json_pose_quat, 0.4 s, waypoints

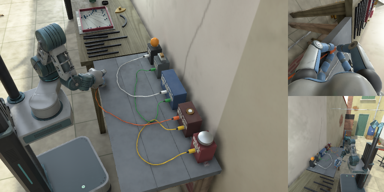R 399 107 26, 53 63 -57, 80 -15 58, 17, tips 0 -20 157, 16 0 155, 0 16 155, -21 0 156. Camera 48 -985 990, 36 60 -71, 86 -52 0
{"arm": {"position": [0.399, 0.107, 0.026], "rotation": [0.019, -0.601, -0.651, -0.463], "gripper": 0.017, "thumb": [0.000, -0.020, 0.157], "index": [0.016, 0.000, 0.155], "middle": [0.000, 0.016, 0.155], "ring": [-0.021, 0.000, 0.156]}}

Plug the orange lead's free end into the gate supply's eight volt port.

{"arm": {"position": [0.399, 0.107, 0.024], "rotation": [0.019, -0.602, -0.651, -0.462], "gripper": 0.000, "thumb": [0.000, 0.001, 0.145], "index": [-0.011, 0.000, 0.137], "middle": [0.000, -0.011, 0.137], "ring": [0.009, 0.000, 0.137]}}
